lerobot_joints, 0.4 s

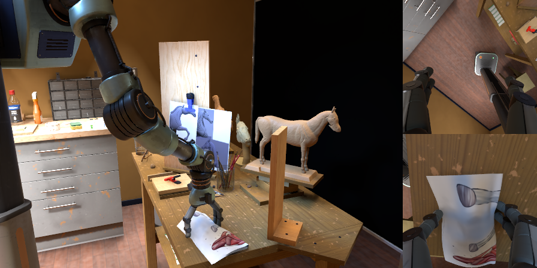R joints -19 30 76 32 -57 23, 267 -454 798, 3 -2 -100, 86 -51 4, 97, tips 0 -59 146, 12 55 148, -12 54 148. L joints 14 125 137 -55 76 -51, 313 327 1377, 0 0 -100, 0 -100 0, 126, tips 0 75 145, 12 -74 147, -12 -74 147. Torso joints 939. Camera -561 -846 1353, 87 42 -25, 43 -90 -1
{"right_j1.pos": -19.2, "right_j2.pos": 29.8, "right_j3.pos": 76.2, "right_j4.pos": 32.0, "right_j5.pos": -57.0, "right_j6.pos": 23.4, "right_grip.pos": 77, "right_thumb_x.pos": 0.0, "right_thumb_y.pos": -59.3, "right_thumb_z.pos": 146.1, "right_index_x.pos": 11.5, "right_index_y.pos": 55.3, "right_index_z.pos": 147.7, "right_middle_x.pos": -11.5, "right_middle_y.pos": 54.1, "right_middle_z.pos": 147.9, "left_j1.pos": 13.8, "left_j2.pos": 125.1, "left_j3.pos": 137.5, "left_j4.pos": -55.2, "left_j5.pos": 75.6, "left_j6.pos": -51.5, "left_grip.pos": 100, "left_thumb_x.pos": 0.0, "left_thumb_y.pos": 75.2, "left_thumb_z.pos": 145.4, "left_index_x.pos": 11.5, "left_index_y.pos": -74.1, "left_index_z.pos": 146.5, "left_middle_x.pos": -11.5, "left_middle_y.pos": -74.1, "left_middle_z.pos": 146.5, "t1.pos": 939.1}

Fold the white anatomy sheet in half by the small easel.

{"right_j1.pos": -19.5, "right_j2.pos": 29.6, "right_j3.pos": 76.2, "right_j4.pos": 30.9, "right_j5.pos": -55.4, "right_j6.pos": 24.0, "right_grip.pos": 80, "right_thumb_x.pos": 0.0, "right_thumb_y.pos": -60.6, "right_thumb_z.pos": 145.5, "right_index_x.pos": 11.5, "right_index_y.pos": 59.8, "right_index_z.pos": 146.4, "right_middle_x.pos": -11.5, "right_middle_y.pos": 59.9, "right_middle_z.pos": 146.3, "left_j1.pos": 13.6, "left_j2.pos": 125.6, "left_j3.pos": 137.4, "left_j4.pos": -54.8, "left_j5.pos": 75.2, "left_j6.pos": -51.7, "left_grip.pos": 100, "left_thumb_x.pos": 0.0, "left_thumb_y.pos": 75.2, "left_thumb_z.pos": 145.4, "left_index_x.pos": 11.5, "left_index_y.pos": -74.1, "left_index_z.pos": 146.5, "left_middle_x.pos": -11.5, "left_middle_y.pos": -74.1, "left_middle_z.pos": 146.5, "t1.pos": 938.9}
